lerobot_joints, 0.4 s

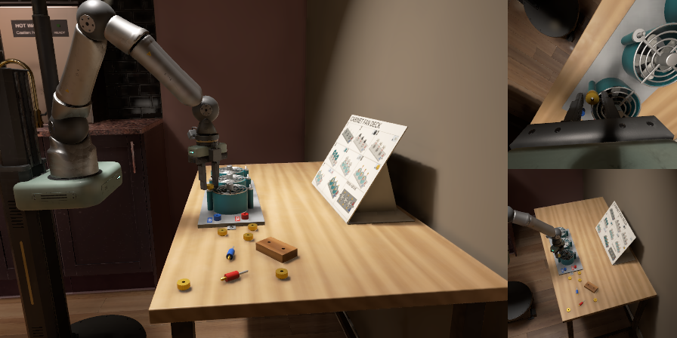R joints 47 35 36 111 -30 43 -125, 494 -157 93, 0 0 -100, 76 65 0, 33. Torso joints 533. Camera 559 -1179 374, 7 97 -23, 100 -7 -2
{"j1.pos": 47.0, "j2.pos": 35.3, "j3.pos": 35.5, "j4.pos": 110.7, "j5.pos": -29.5, "j6.pos": 43.2, "j7.pos": -124.6, "grip.pos": 30, "t1.pos": 532.9}

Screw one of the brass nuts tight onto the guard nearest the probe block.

{"j1.pos": 56.1, "j2.pos": 40.2, "j3.pos": 48.2, "j4.pos": 110.8, "j5.pos": -40.7, "j6.pos": 47.5, "j7.pos": -164.4, "grip.pos": 30, "t1.pos": 532.2}
